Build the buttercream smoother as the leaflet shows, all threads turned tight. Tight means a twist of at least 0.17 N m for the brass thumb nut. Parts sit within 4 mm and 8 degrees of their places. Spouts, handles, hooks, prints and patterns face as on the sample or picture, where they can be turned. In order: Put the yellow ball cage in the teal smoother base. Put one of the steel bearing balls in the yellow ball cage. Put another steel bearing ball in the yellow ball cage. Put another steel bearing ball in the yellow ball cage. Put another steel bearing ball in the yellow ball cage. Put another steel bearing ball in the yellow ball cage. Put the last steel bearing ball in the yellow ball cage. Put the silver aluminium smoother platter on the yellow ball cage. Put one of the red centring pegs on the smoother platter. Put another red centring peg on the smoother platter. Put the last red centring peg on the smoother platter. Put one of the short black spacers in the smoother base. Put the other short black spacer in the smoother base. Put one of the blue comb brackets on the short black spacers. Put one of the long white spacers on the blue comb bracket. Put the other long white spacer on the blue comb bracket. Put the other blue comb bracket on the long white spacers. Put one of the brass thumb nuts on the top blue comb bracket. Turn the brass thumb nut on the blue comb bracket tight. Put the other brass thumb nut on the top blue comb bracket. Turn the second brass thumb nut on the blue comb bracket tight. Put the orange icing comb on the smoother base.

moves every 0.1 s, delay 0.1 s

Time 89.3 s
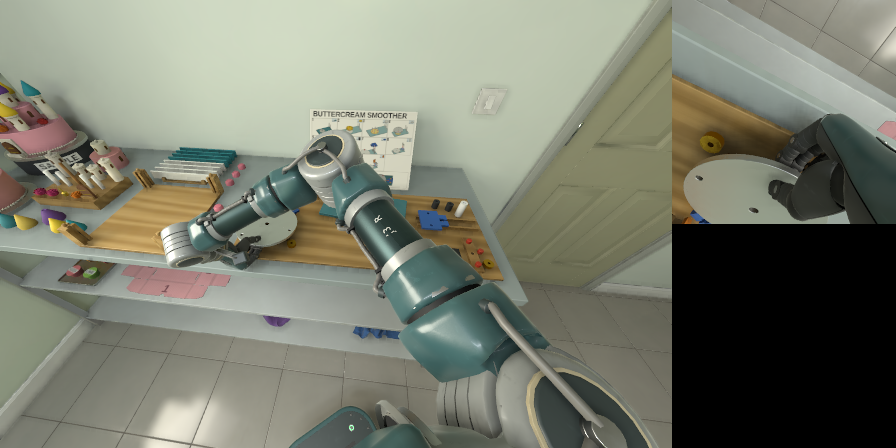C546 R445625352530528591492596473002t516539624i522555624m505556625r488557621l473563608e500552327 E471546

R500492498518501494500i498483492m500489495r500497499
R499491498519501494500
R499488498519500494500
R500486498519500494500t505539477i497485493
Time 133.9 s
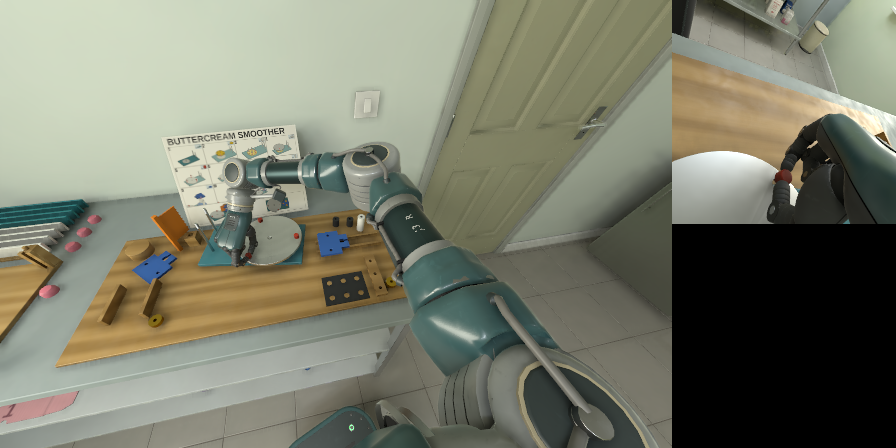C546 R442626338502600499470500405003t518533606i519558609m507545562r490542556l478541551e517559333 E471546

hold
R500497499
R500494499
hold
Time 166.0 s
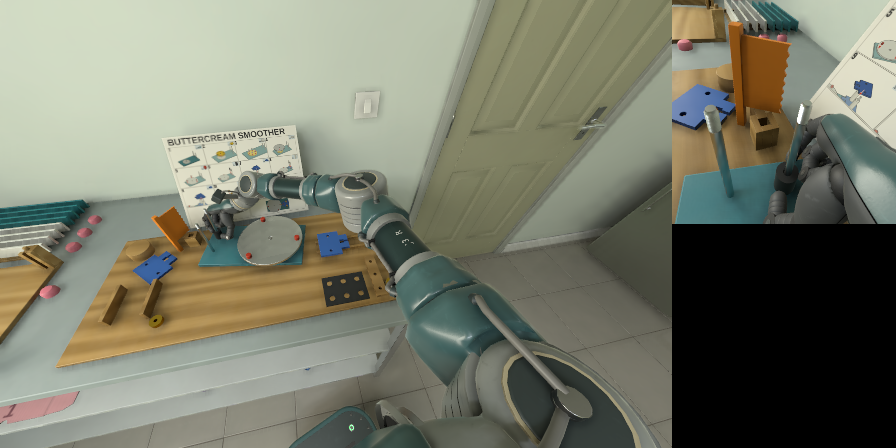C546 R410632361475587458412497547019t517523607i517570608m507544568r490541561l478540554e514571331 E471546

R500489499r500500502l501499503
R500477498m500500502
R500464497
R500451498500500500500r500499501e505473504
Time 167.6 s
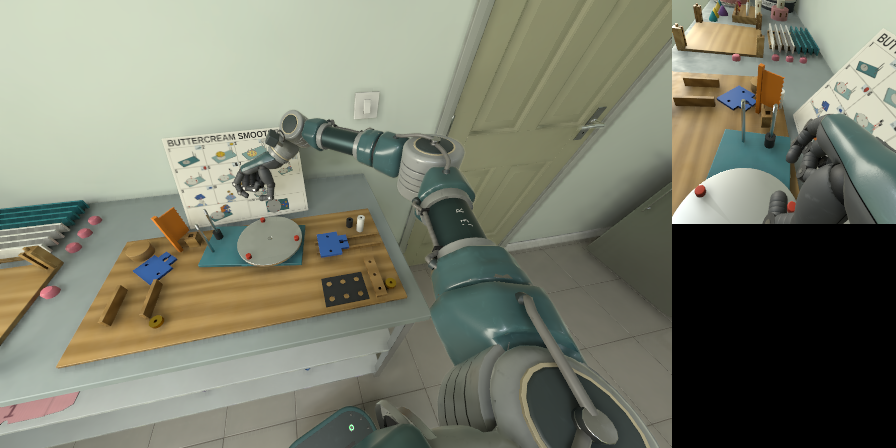C546 R448602367488589456402497520019t517523606i517570607m506544574r490540566l479539560e543556335 E471546

R553517506502488499500
R552517506502488498500e518508496
R552517506502488498500e514507497
R552517506502488499500e513506497
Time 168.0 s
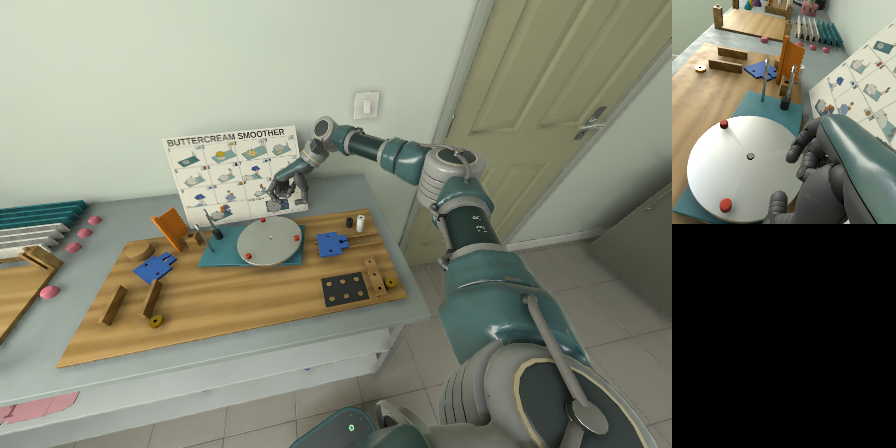C546 R469609370496590458400497504019t517523606i517570607m506544574r490540566l479539560e552560333 E471546

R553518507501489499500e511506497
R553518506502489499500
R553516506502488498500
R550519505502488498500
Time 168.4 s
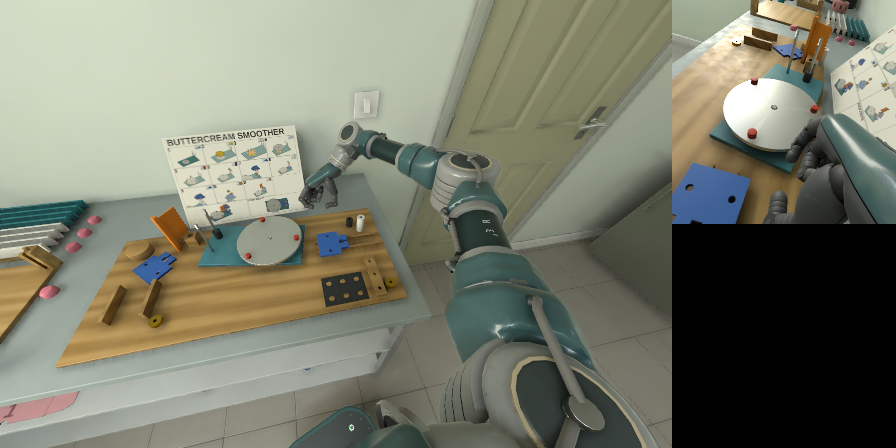C546 R494617373504592460401498486019t517523606i517570607m506544574r490540566l479539560e559563331 E471546

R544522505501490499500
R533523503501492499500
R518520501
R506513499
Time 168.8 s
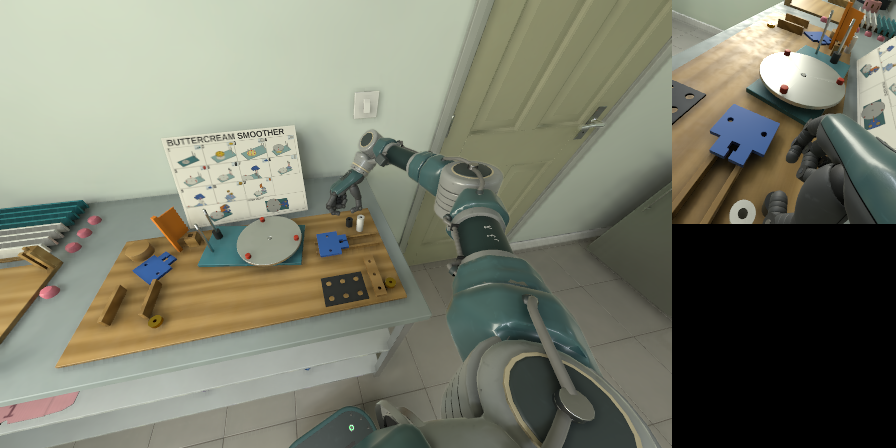C546 R510625376510592462404499473019t517523606i517570607m506544574r490540566l479539560e559567331 E471546

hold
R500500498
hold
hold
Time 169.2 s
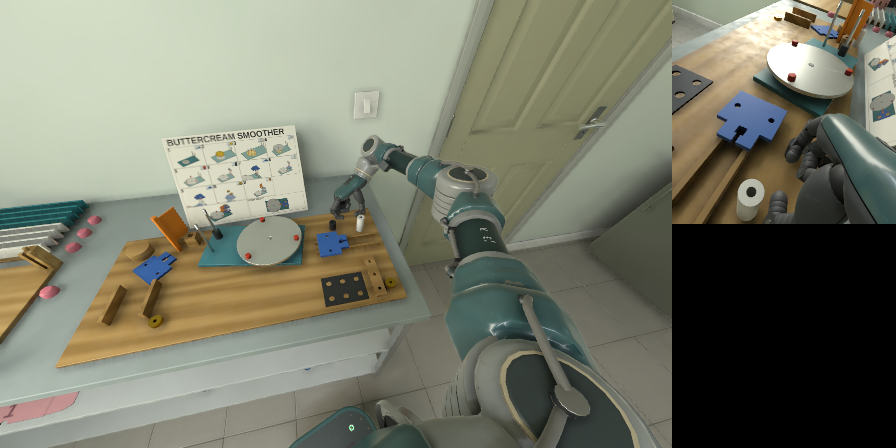C546 R511628376510592462404500473019t517523606i517570607m506544574r490540566l479539560e559568331 E471546

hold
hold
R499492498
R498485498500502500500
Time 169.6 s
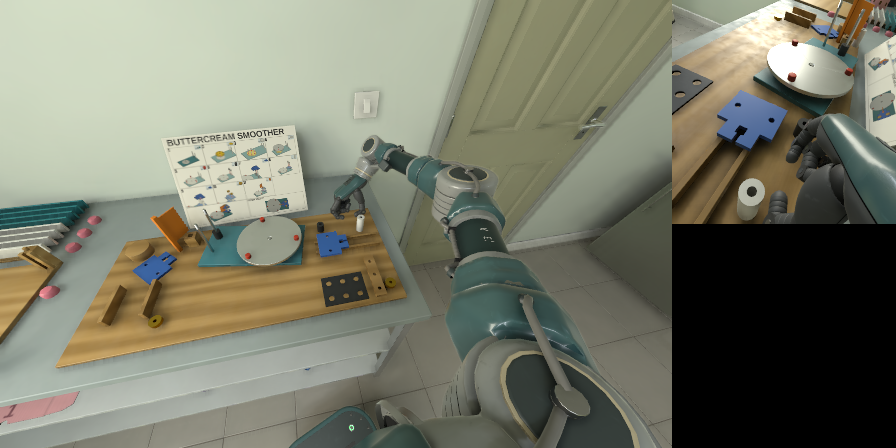C546 R511628376511592462404500473019t517523606i517570607m506544574r490540566l479539560e559568331 E471546

R494478497500507500500e510488497
R489476496500513500500
R486481495500517500500
R485490495500519500500
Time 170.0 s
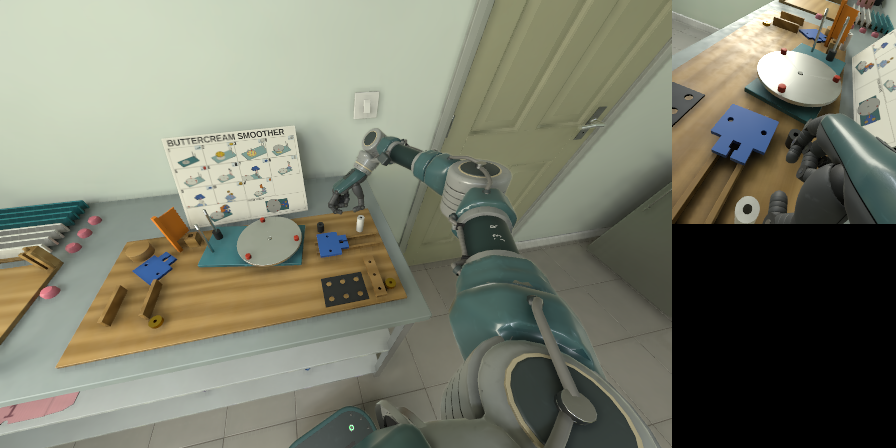C546 R509621376507592462402500482019t517523606i517570607m506544574r490540566l479539560e564564330 E471546

R484498496500520500500
R484501496501521500500
R484504495501521500500
R485506495500520500500
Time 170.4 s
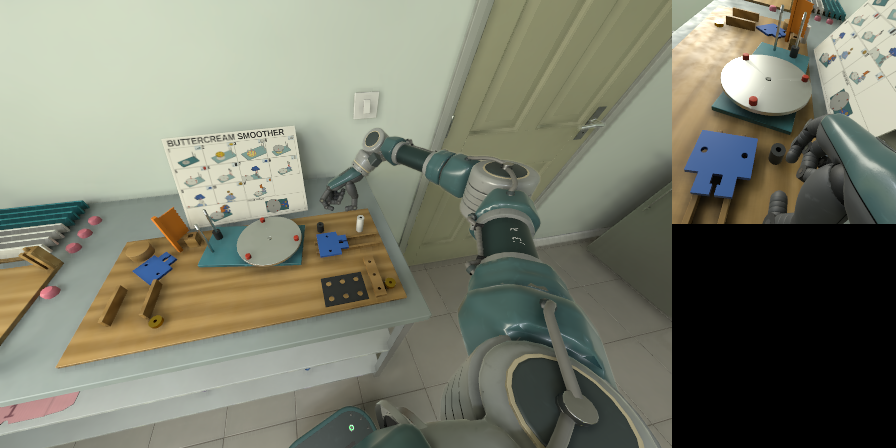C546 R502619375497592461400501509019t517523606i517570607m506544574r490540566l479539560e572563326 E471546

R485509495500519501500e511499495
R486512496500517501500
R490513496501512500500
R494513497501507500500
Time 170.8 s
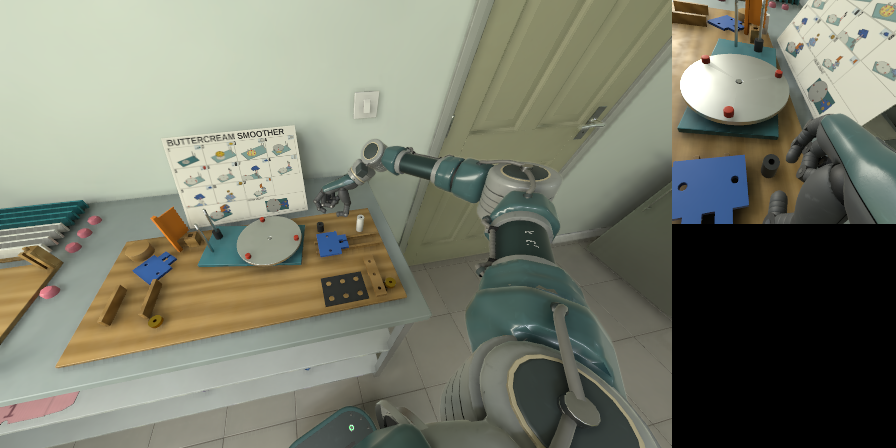C546 R496622374487592463406501535019t517523606i517570607m506544574r490540566l479539560e577562324 E471546

R498508498
R499503499500501500500
hold
hold
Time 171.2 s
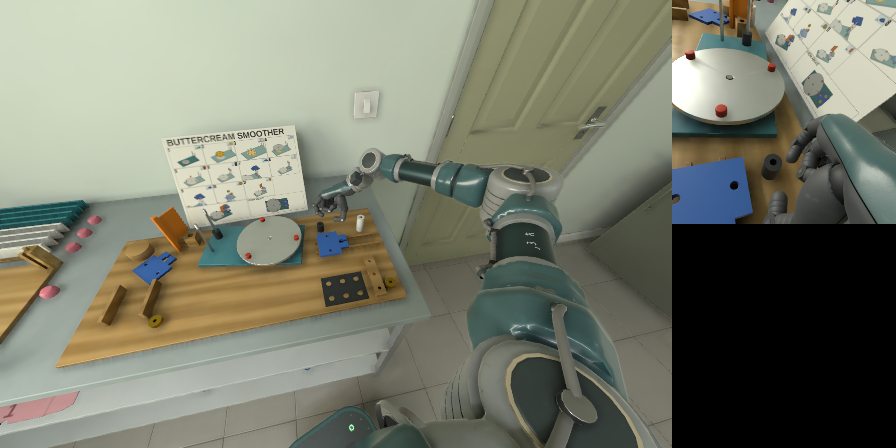C546 R494626373485592465409500541019t517523606i517570607m506544574r490540566l479539560e578563323 E471546

R500499498
R498500498500499500500
R495500497500497500500
R490501496500493500500
R484502495501490500500
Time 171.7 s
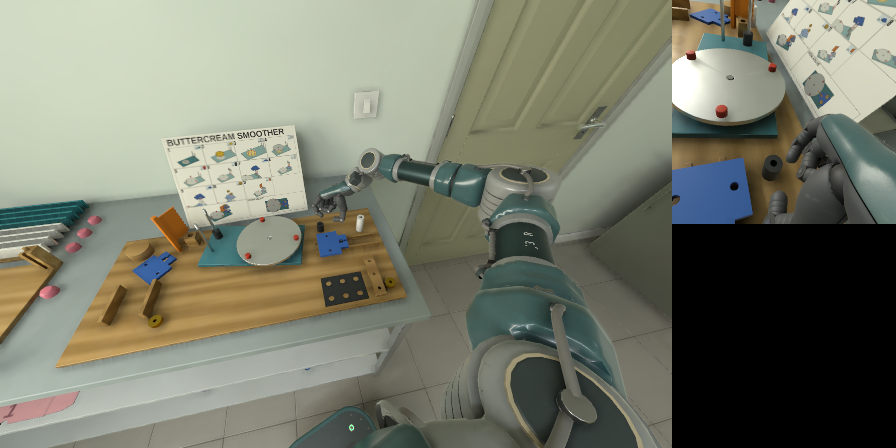C546 R493626373485592464408501539019t517523606i517570607m506544574r490540566l479539560e577563324 E471546

R483503494500489500500
R486502495500491500500
R492500497500495500500
hold
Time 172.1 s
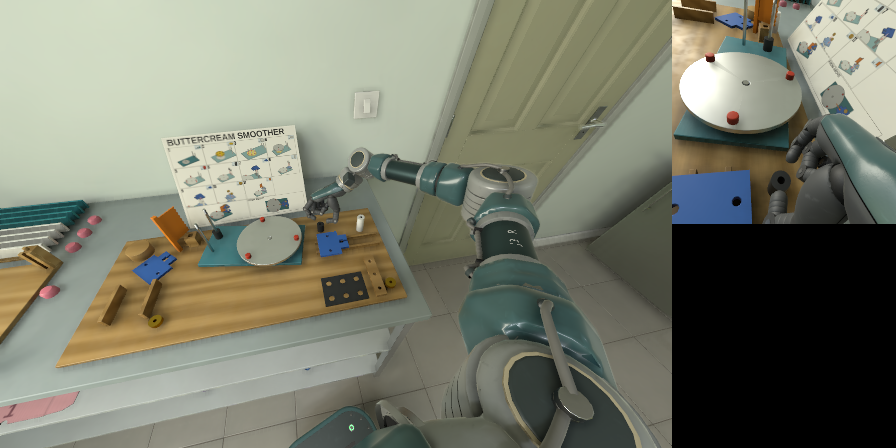C546 R488628371490592463404500526019t517523606i517570607m506544574r490540566l479539560e571565327 E471546

hold
R500500498
hold
hold
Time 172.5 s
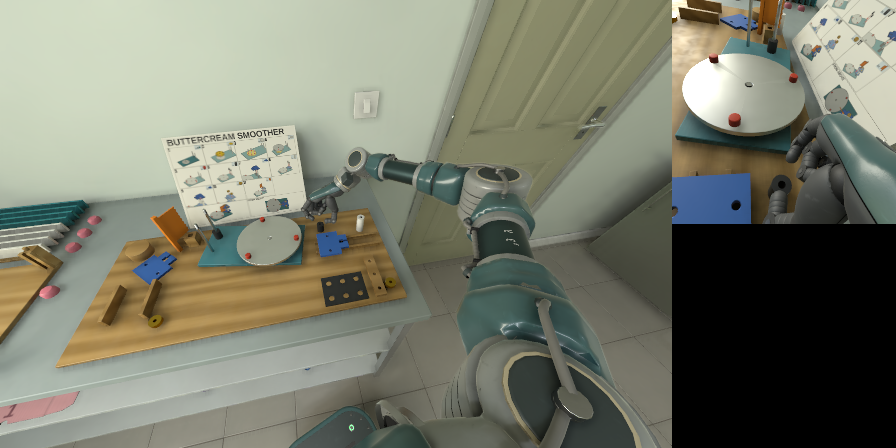C546 R487628371491592463403500525019t517523606i517570607m506544574r490540566l479539560e570565327 E471546

hold
R500505498500499500500
R500511498
R499516499
R499515499
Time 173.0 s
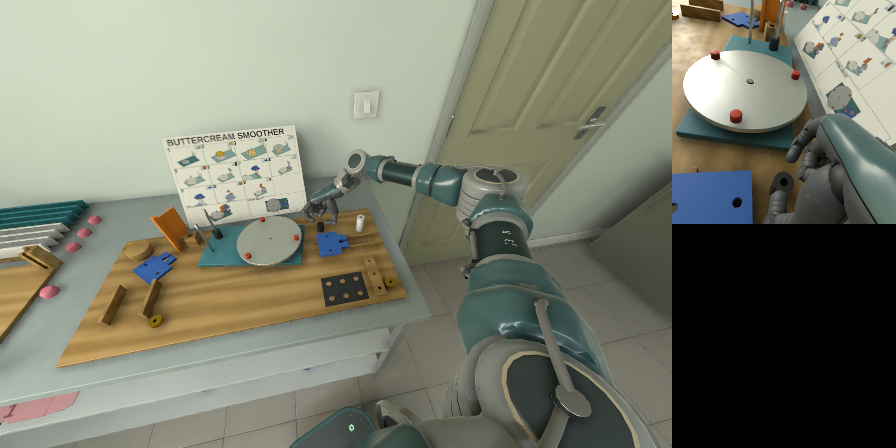C546 R488630371491592462403500524019t517523606i517570607m506544574r490540566l479539560e569567327 E471546

R500510499
hold
R500499498
hold
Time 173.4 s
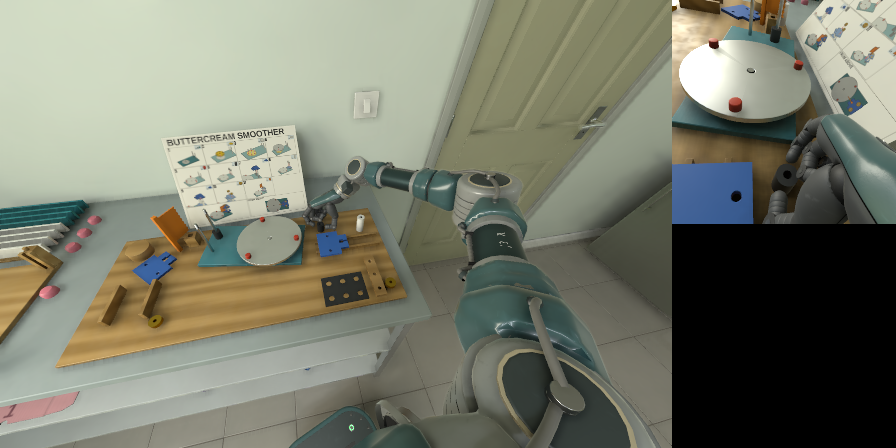C546 R487634371491592462403500524019t517523606i517570607m506544574r490540566l479539560e568569327 E471546

hold
Rt500505500i500495500
hold
Ri500495500
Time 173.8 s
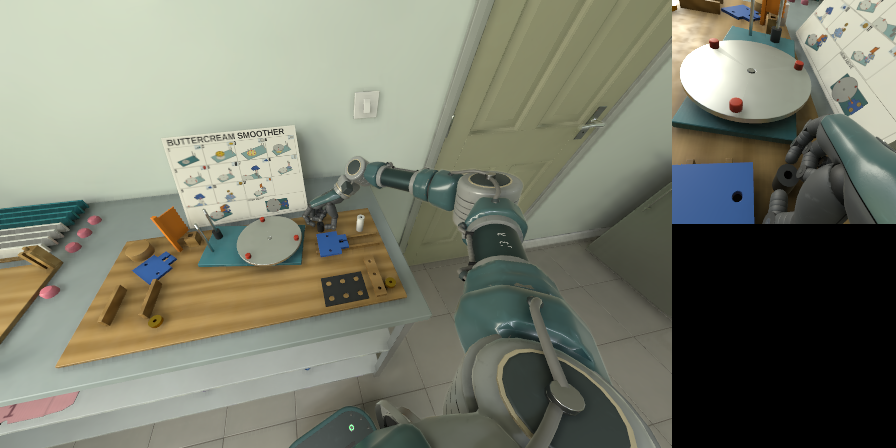C546 R487634371491592462403500524015t517526606i517568608m506544574r490540566l479539560e569569327 E471546

Ri500495500
Rt500501500i500495500
Rt501502500i501495500
Rt500502500i500499500
